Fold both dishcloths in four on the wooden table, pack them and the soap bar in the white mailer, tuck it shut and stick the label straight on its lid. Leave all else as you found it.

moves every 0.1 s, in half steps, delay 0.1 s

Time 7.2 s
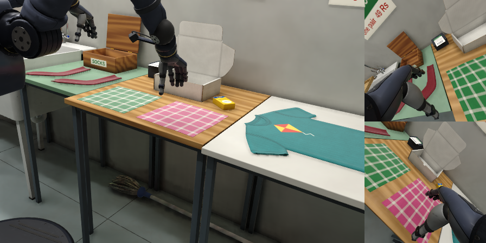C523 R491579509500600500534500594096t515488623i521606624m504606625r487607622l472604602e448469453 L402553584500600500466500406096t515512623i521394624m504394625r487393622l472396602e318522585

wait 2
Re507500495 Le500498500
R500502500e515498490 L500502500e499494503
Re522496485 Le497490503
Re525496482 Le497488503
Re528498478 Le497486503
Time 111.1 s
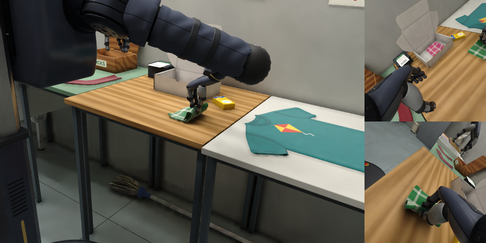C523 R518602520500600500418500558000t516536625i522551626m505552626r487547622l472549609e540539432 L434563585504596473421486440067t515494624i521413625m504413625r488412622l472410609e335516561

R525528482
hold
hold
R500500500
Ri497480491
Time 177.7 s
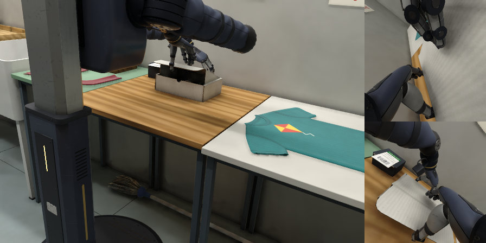C523 R501577588507599510555488583096t515487622i521606624m504606626r487607622l472604602e550536515 L524596626513597521413501550095t515508623i521403626m504393625r488394622l472397603e429543595

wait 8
Rt498505501
hold
hold
Li503500500
hold
Li502501500
hold
hold
hold
hold
Li502501501
hold
hold
R510502509505502496500
R516502518510500494500e502494499 Lt504500500
R518508525513500490500 Li503501500
R522516528517502489500
R523522530513502490500 Li503500500
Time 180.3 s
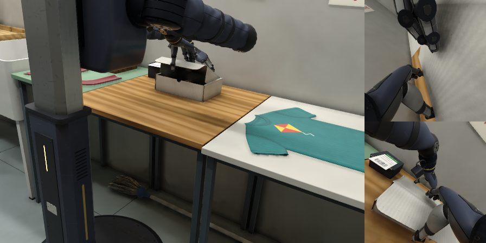C523 R503577592511598517554479581096t515487622i521606624m504606626r487607622l472604602e550536515 L524596625513597521413501550095t514508622i520403626m504393625r488394622l472397603e429543595

R523524530
R522522528498500501500 Li502499500
R518518523491500506500 Li502500500
R514510518485500510500t499503501m500499500
R509504512480500514500e499484509 Li502500500
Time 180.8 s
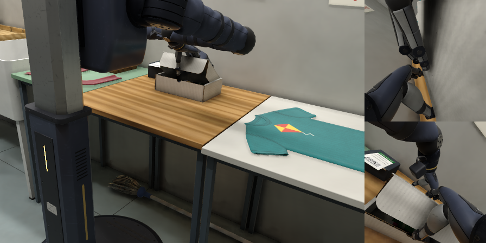C523 R507582598513598518555478581096t515489622i521607624m504607625r487607622l472604602e549537516 L524596625513597520413501550095t516508623i521403626m504393625r488394622l472397603e429543595

R507502508476500516500i500498501
R505502507474500517500
R505504507473500519500t500505501m499495501
R507504506471500520500i500495502r500498500
R506508504476498516500m500493502r500497500 Li501500500
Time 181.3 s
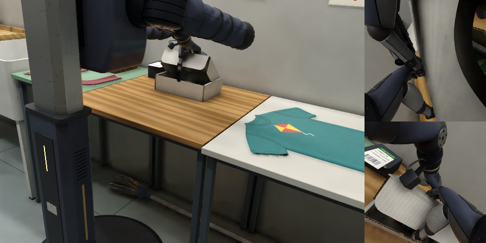C523 R509580600499600499556501583096t514488622i521609623m504610624r487609621l472604602e548533519 L524596625513597521413501550095t516508623i521403626m504393625r488394622l472397603e429543595

Ri500494502
R499516498490500506500m500494502
R499516496m500494502
Ri501494502
Rt500503501m500495502
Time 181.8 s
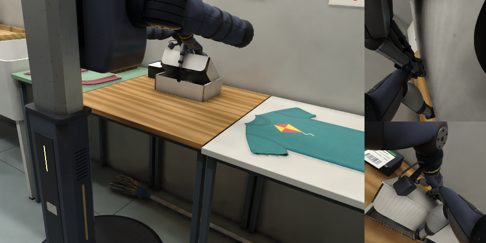C523 R509580601496600493556508583096t515489622i521606624m504606625r487606621l472604602e548532519 L524596625513597520413501550095t516508623i521403626m504393625r488394622l472397603e429543595

Rr500501500
Ri500498501m500497502
Rm500497501
Ri500499500m500498501
hold
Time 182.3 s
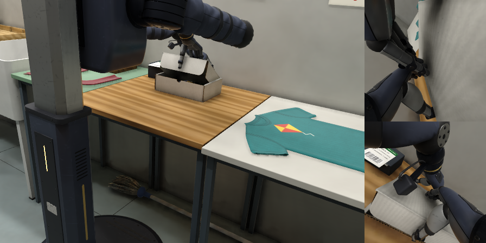C523 R509580601495600492556509583096t515487622i521604625m504605626r487607621l472604602e548532519 L524596625513597521413501550095t516508623i521403626m504393625r488394622l472397603e429543595

hold
Ri500501500
Rm500499501
Ri500502499
Li501499500
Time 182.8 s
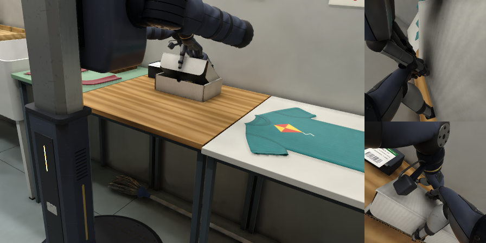C523 R509580601495600492556509583096t515488622i521604625m504605626r487607621l472604602e548532519 L524596625513597521413501550095t516508623i521403626m504393625r488394622l472397603e429543595

Rm500499500
Ri500502499
Ri500503499 Li501499499
Rm501500500 Li501498499
Rt501504501i501503499 Li501499500
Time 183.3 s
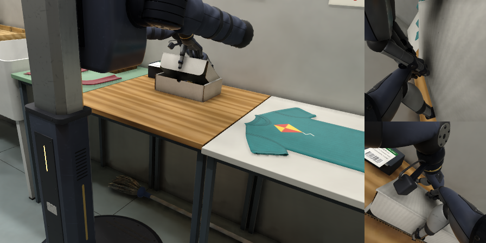C523 R509580601495600492555510583096t515488623i521605625m504606625r487607621l472604602e548533519 L524596625513597521413501550095t516508623i521403626m504393625r488394622l472397603e429543595

Li501500501
hold
Li501500500
Li501499499
Li502498499
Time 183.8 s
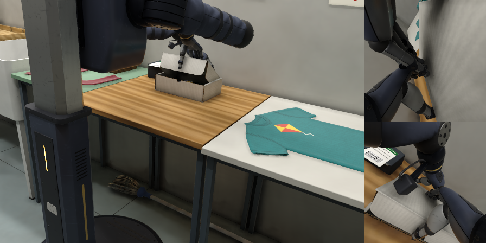C523 R509580600494599492555510583096t515488623i522606624m504607625r487607621l472604602e548533519 L524596625513597520413501550096t516508623i521402626m504393625r488394622l472397603e429543595

hold
Rm500498501
hold
Ri499501500
Li501499500
Rt500504500m499498501
hold
Ri500499500 Li501500500
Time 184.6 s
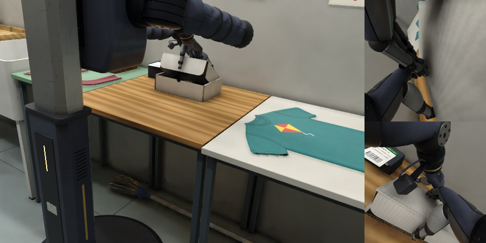C523 R509580600495599492555510583096t515489623i521607624m504607625r487607621l472604602e548533519 L524596625513597521413501550096t516508623i521401626m504393625r488394622l472397603e428543595

Rt500504501
Ri500499501m500498502
Li501500500
hold
Rm500497501 Li501500500
hold
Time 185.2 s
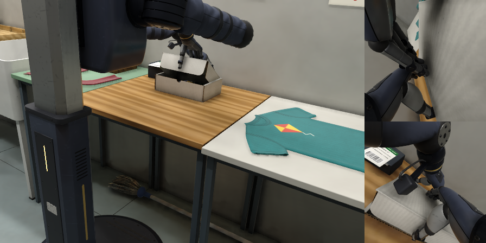C523 R509580600495600492555510583096t515488622i521606624m504607626r487607621l472604602e548533519 L524596625513597521413501550096t516508623i521402626m504393625r488394622l472397603e429543595

Li501500500
hold
Ri501499500 Li501501500
hold
Rm501497500
Li501501501
Rt501506503i500497502m500497500r500497500l500498501
Rt504519502i500490502m500485501r500489502l500490505
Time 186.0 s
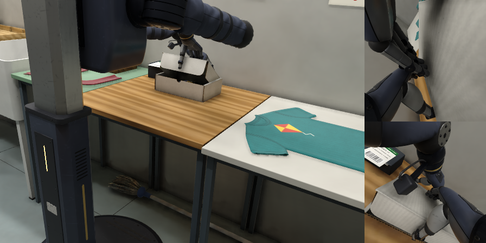C523 R509580600495599492555510583096t515488622i522606624m504607625r487607621l472604602e548533519 L524596625513597520413501550096t516508623i521402626m504393625r488394622l472397603e429543595

Rr500486503l499488506 Li501500499
Rt503517502m500487502r500487502l500488505 Li501499499
Rt501510501r500486501 Li501497499
Rt500506500r500486501l501498501 Li501496499
Ri500496501m500491501r499486501l501498500 Li500498500
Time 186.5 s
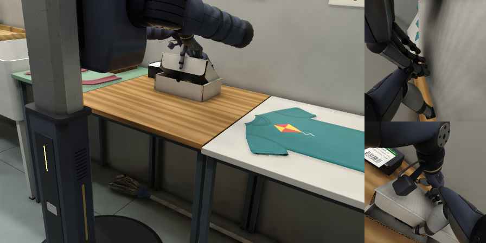C523 R509580601495600492555509583088t517498624i522601625m504602626r487597623l472590609e548533519 L524596625513597520413501550096t517508623i521402626m504393625r488394622l472397603e428544595

Rt499506501i500497501m500492501r499486501
Li500501500
Li500502500
hold
hold
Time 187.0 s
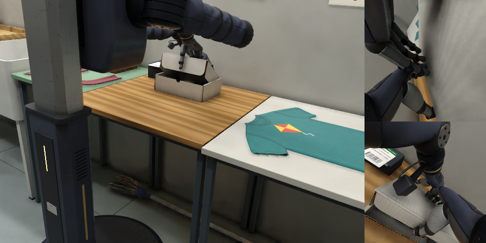C523 R509580601496600493555509583090t517496624i521600625m504602626r486595623l473588609e548532519 L524596625513597520413501550096t517508623i521401626m504393625r488394622l472397603e428544595

hold
R494508491504502499500 Li500495499
R492506486514500492500 Li500494499
R491504482517500489500m500493500l500499500 Li500494499
R492504484517500489500i500498500m500494500r500491500
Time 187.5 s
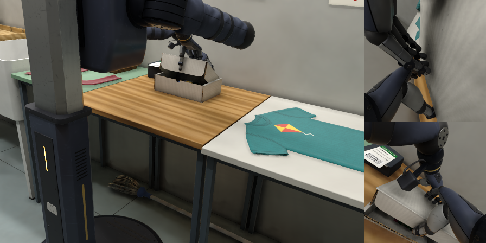C523 R509580600500600500555499584085t517498624i522598626m504597627r486591624l473588609e548533518 L524596625513597520413501550096t517508623i521396625m504393625r488394622l472397603e428544595

R492508486517500489500t500509500m500495500
R493512488515500490500t500512500m500493500r500493500e503506492
R494516491510500494500t500512500m500492499
R496520495506500498500m500491499r500493500
R496516495502500499500 Lt501500500
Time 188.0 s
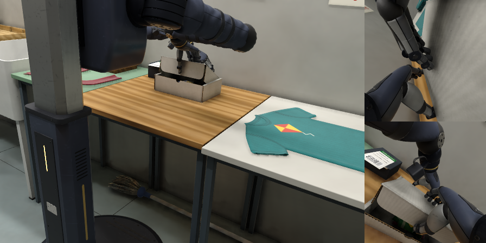C523 R507582598510598515554482582075t517503624i521596625m504591626r485587624l473587609e550536515 L524596625513597520413501550096t517508623i521395624m504393625r488394622l472397603e428543595

Rr500493500
Rr500491500
Rr500490500
hold
Rm500492499
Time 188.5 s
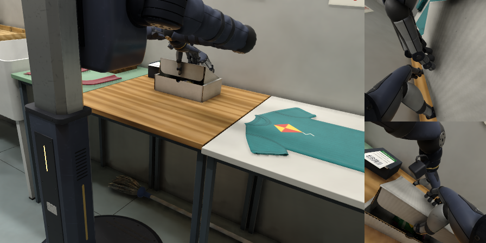C523 R507583598511598516553481582075t517504624i521596625m504590626r485586624l473587609e550536515 L524596625513597520413501550096t517508623i521395624m504393625r488394622l472397603e428543595

Rm500491499
Lt501500500
Lt500500501
Lt499500500
hold
hold
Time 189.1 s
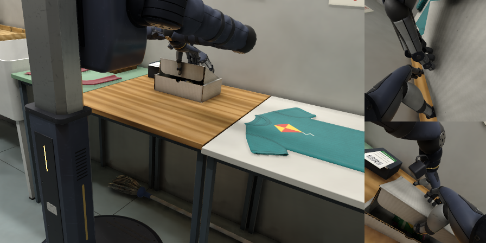C523 R507583598511598516553481582074t517504624i522596625m503589625r485585624l472586609e550536515 L524596625513597520413501550096t516508623i521395624m504393625r488394622l472397603e428543595

hold
hold
Lt499503501
Lt499504501
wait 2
R495514493499502503500
R491518488499504503500
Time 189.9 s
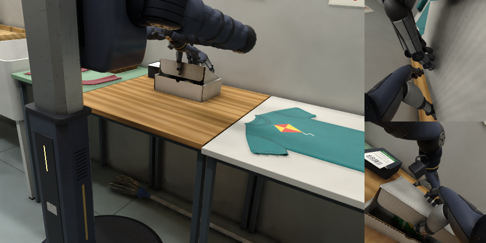C523 R507583598511598516553481582074t517504624i522596625m503589625r485585624l472586609e550536515 L524596625513597520413501550096t515512623i521395624m504393625r488394622l472397603e428544595

R490520485495504504500
R490518485
R488514485493502505500
R486508482491502506500r500492500
R485498478495500504500r501491499
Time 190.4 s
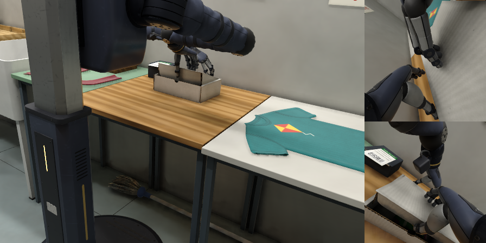C523 R505585595511598515555481581074t518504624i522596625m503588625r484584624l472586609e549538515 L524596625513597520413501550096t515512623i521395624m504393625r488394622l472397603e428544595

R484492476499500503500r501490499
R490494485t499508500
Rm500493499r500494500
R497502499
hold
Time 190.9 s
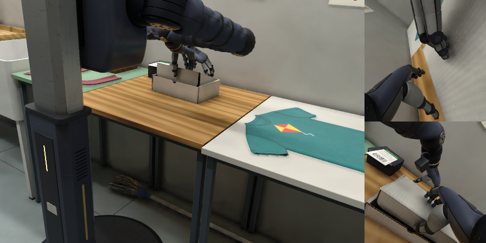C523 R503583591510598515555482581071t518505624i522596625m503585625r485580624l472586609e549538515 L524596625513597520413501550096t515512623i521395624m504393625r488394622l472397603e428544595

Rt499491500m500501500r501500500
Rt498492501
Rt498497502
Rt498494499m500499500r499499500
Rt498490497m500499500r499499500
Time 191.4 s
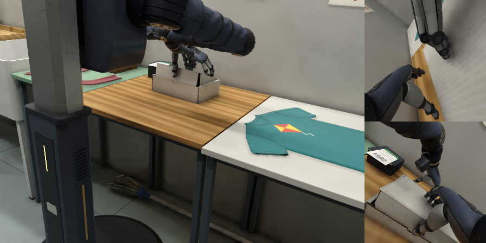C523 R503583591510599514556483581079t516497626i522596625m503585625r485581624l472586609e549538515 L524596625513597520413501550096t515512623i521395624m504393625r488394622l472397603e428544595

Rt499490497
R499502498
hold
Rr500499500
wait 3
Lr500501500
Li501499500m501500500r499519501l501507503
Li502499500m502500500r500552487l503534505
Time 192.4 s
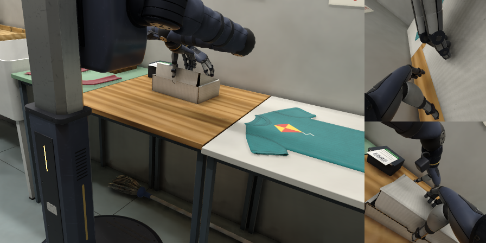C523 R503583591510599514556483581089t514487623i522596625m503586625r485581624l472586609e549538515 L524596625513597520413501550096t515512623i521395624m504393625r488394622l472397603e428544595

Lm502500500r502563457l507560486
Lr502543447l506554460
Lm501500500r502515462l504527452
Ll501504470
Ll500500491
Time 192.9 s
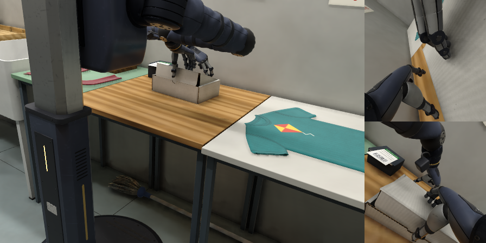C523 R503583591510599514556483581089t514487623i522596625m503586625r485581624l472586609e549538515 L524596625513597520413502550096t515511623i523395625m506393625r489460572l479462571e428544595

R499504498498500501500 L500496500t500492501i500505501m500504500r500499496l501500497
R497510497490502508500 L505476507t500484501i500513501m500512500l500500498
R494520496480504514500m500499500e494500507 L508452514t500484501m500512500
R494530496476506516500r500498500e491502510 L506432515t500487500m500512500
R496524500480506514500r500499500 L493426516499498498500t500487500i501507499m500512500
